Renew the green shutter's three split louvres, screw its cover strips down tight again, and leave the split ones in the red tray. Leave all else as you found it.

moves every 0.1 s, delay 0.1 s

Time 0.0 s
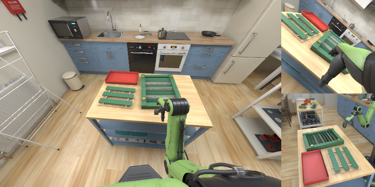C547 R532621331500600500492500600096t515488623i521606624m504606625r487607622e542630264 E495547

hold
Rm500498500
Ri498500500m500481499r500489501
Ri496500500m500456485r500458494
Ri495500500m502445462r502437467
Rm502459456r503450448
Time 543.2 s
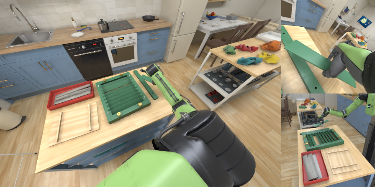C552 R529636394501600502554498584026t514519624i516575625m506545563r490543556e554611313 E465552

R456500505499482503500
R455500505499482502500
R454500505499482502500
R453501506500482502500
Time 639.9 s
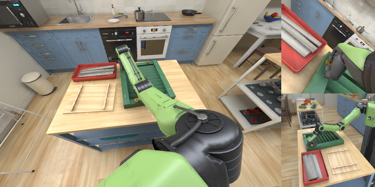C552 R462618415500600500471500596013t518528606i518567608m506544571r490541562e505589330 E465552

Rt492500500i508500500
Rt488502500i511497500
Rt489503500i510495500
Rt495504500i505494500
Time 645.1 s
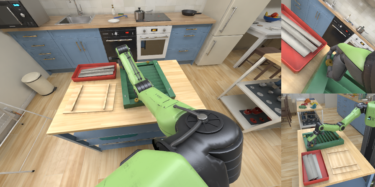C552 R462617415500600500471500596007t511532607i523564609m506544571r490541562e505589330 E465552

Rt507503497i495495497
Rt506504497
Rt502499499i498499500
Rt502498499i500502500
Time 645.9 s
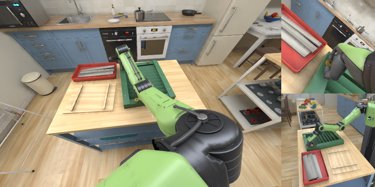C552 R462618415500600500471500596014t515528606i521568608m506544571r490541562e505589330 E465552

Rt488503500i510495500
Rt494504500i506495500
Rt500505500i500494499
Rt504507499i496493498
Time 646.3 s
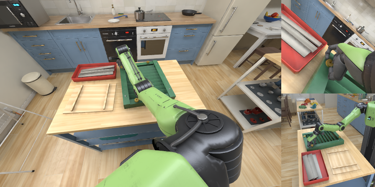C552 R462618415500600500471500596007t504532606i530562608m506544571r490541562e505589330 E465552

Rt505507499i496493498
Rt505505499i497496499
Ri496497499
Rt506503498
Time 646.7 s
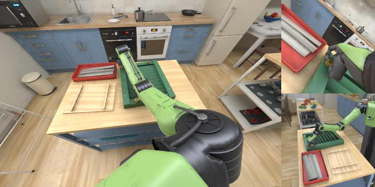C552 R462617415500600500471500596004t507533607i528560608m506544571r490541562e505589330 E465552

Rt507503498i495497498
Rt508503497i495497497
Rt508503497i495496497
Rt507503497i495495497
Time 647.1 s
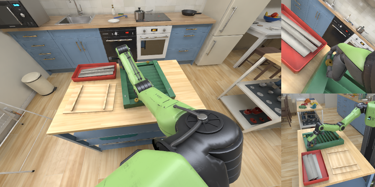C552 R462617415500600500471500596007t512532607i522564609m506544571r490541562e505589330 E465552

Rt506503497
Rt505504497i498494498
Rt502498499i499501500
Rt501497499i499504500
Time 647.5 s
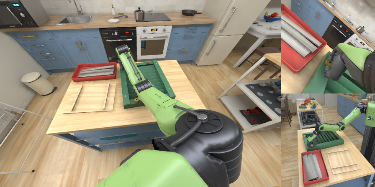C552 R462618415500600500471500596010t517530607i518565609m506544571r490541562e505589330 E465552

Rt499497499i501504499
Rt495499500i505502500
Rt490501500i510498500
Rt488503500i512496500
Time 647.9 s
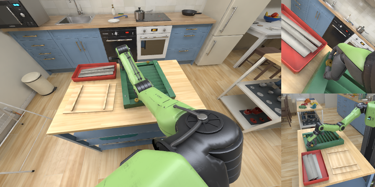C552 R462618415500600500471500596014t512528606i523568608m506544571r490541562e505589330 E465552

Rt491504500i508495500
Rt497505500i502494499
Rt503506499i497493498
Rt505507499i495493498
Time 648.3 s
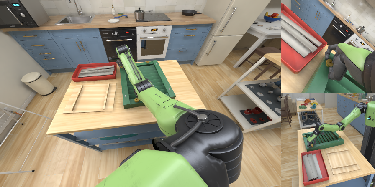C552 R462618415500600500471500596005t505533606i529561607m506544571r490541562e505589330 E465552

Rt505505499
Rt505504499
Rt506503498i497497498
Rt507503498i496497498
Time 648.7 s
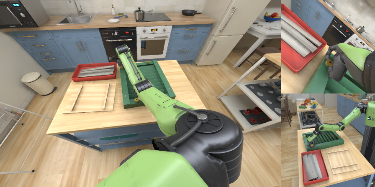C552 R462617415500600500471500596004t507533607i527561608m506544571r490541562e505589330 E465552

Rt508503498i495497498
Rt508503498i495497498
Rt508503497i495496498
Rt507503497i495495498
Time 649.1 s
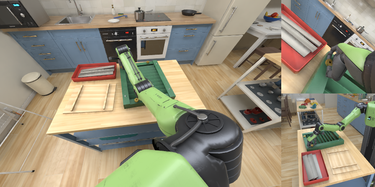C552 R462617415500600500471500596008t514532607i522564609m506544571r490541562e505589330 E465552

hold
Rt502499499i498500499
Rt501497499i499503500
Rt501497499i501504500
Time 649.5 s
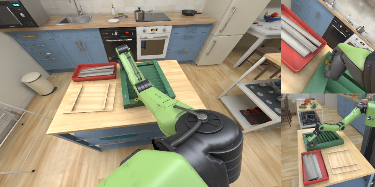C552 R462618415500600500471500596011t517529607i517566608m506544571r490541562e505589330 E465552

Rt497498499i503502500
Rt492500500i508500500
Rt488502500i511496499
Rt489503500i510495499
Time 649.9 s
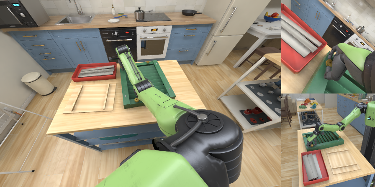C552 R462618415500600500471500596013t510528606i526567608m506544571r490541562e505589330 E465552

Rt495504500i505495499
R501500500t501506499i499494499
R500500500t505508499i496493499
Rt505506499i496494499
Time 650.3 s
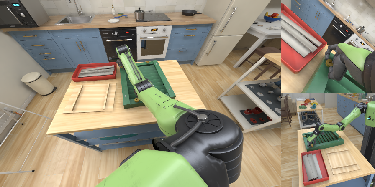C552 R462618415500600500471500596004t506533606i529560607m506544571r490541562e505589330 E465552

hold
Rt505504498i496497498
Rt506503498i495497498
Rt507503498i495497498
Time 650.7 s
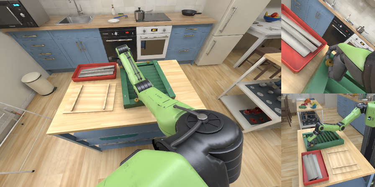C552 R462617415500600500471500596005t507533607i526561608m506544571r490541562e505589330 E465552

Rt508502498i495497498
Rt508503498i495496498
Rt508503497i496495497
Ri497494497
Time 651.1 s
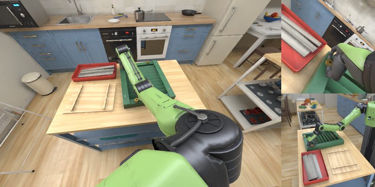C552 R462617415500600500471500596008t514531607i520565609m506544571r490541562e505589330 E465552

Rt503499499i497499499
Rt502498499i498502500
Rt502497499i500504500
Rt499498499i502503500
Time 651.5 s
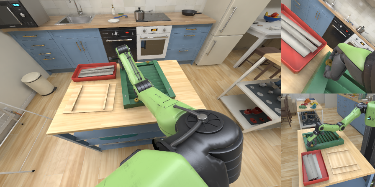C552 R462618415500600500471500596012t517529606i517567608m506544571r490541562e505589330 E465552

Rt494499500i506501500
Rt489501500i510498500
Rt488503500i511495499
Rt492504500i507495499
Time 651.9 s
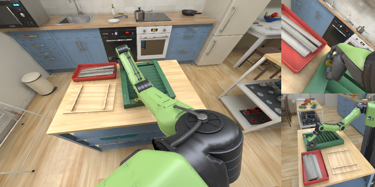C552 R462618415500600500471500596012t507529606i528566608m506544571r490541562e505589330 E465552

Rt498505500i501494499
R501500500t504507499i497493499
R500500500t505507499i496493499
Rt505505499
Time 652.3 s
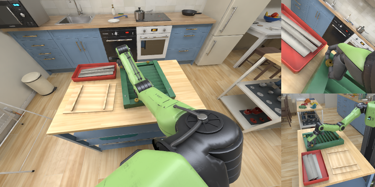C552 R462618415500600500471500596004t506534606i529560608m506544571r490541562e505589330 E465552

R499500500t505504499i497496499
Rt506503498i496497498
Rt507503498i495497498
Rt508503498i495497498
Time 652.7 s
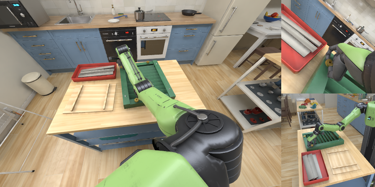C552 R462617415500600500471500596005t508533607i526562609m506544571r490541562e505589330 E465552

Rt508503497i494497497
Rt508503497i495496497
Rt507503497i496495497
Ri498494498
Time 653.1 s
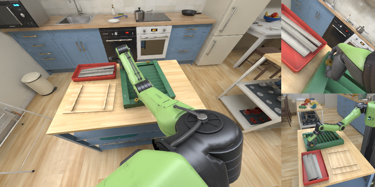C552 R462618415500600500471500596009t515531607i519565609m506544571r490541562e505589330 E465552

Rt502498499i498500500
Rt501497499i499503500
Ri500504499
Rt497499500i505502500
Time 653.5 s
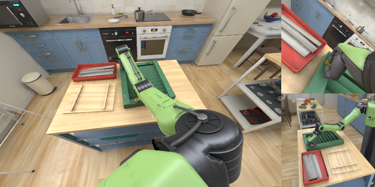C552 R462618415500600500471500596013t517528606i517567608m506544571r490541562e505589330 E465552

Rt491500500i509499500
Rt488502500i512496500
Rt490503500i509495500
R501500500t496505500i504495500
